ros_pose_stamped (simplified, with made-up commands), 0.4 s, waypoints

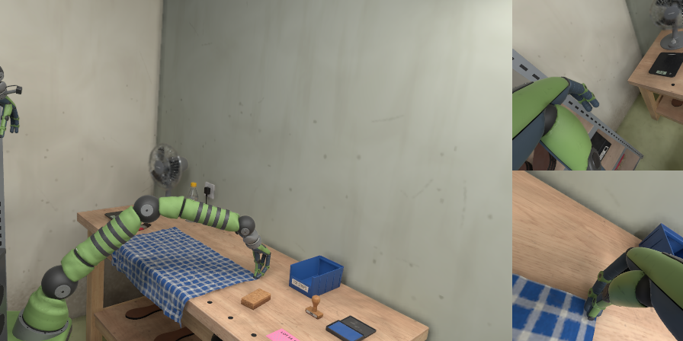R 147 -975 16, -2 7 -100, 40 -92 -7, 0, tips 14 37 145, 23 42 144, 6 43 144. L 360 20 508, 0 0 -100, -100 0 0, 118, tips 15 27 141, 23 -110 144, 6 -110 144. Camera -1447 -578 816, 95 -21 -21, -19 -98 10
right_pose: {position: {x: 0.1471, y: -0.9746, z: 0.0162}, orientation: {x: -0.979, y: -0.202, z: 0.004, w: 0.035}}
right_gripper: {position: 0.0000}
right_thumb: {thumb_x: 0.0145, thumb_y: 0.0365, thumb_z: 0.1455}
right_index: {index_x: 0.0235, index_y: 0.0422, index_z: 0.1438}
right_middle: {middle_x: 0.0063, middle_y: 0.0426, middle_z: 0.1440}
left_pose: {position: {x: 0.3604, y: 0.0197, z: 0.5082}, orientation: {x: 0.707, y: -0.707, z: -0.001, w: 0.000}}
left_gripper: {position: 0.1181}
left_thumb: {thumb_x: 0.0151, thumb_y: 0.0275, thumb_z: 0.1409}
left_index: {index_x: 0.0231, index_y: -0.1102, index_z: 0.1438}
left_middle: {middle_x: 0.0061, middle_y: -0.1103, middle_z: 0.1437}

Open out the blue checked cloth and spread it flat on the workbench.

right_pose: {position: {x: 0.1491, y: -0.9718, z: 0.0382}, orientation: {x: -0.971, y: -0.236, z: 0.006, w: 0.035}}
right_thumb: {thumb_x: 0.0160, thumb_y: 0.0524, thumb_z: 0.1436}
right_index: {index_x: 0.0206, index_y: 0.0341, index_z: 0.1394}
right_middle: {middle_x: 0.0060, middle_y: 0.0384, middle_z: 0.1411}
left_pose: {position: {x: 0.3604, y: 0.0194, z: 0.5082}, orientation: {x: 0.708, y: -0.707, z: -0.001, w: 0.000}}
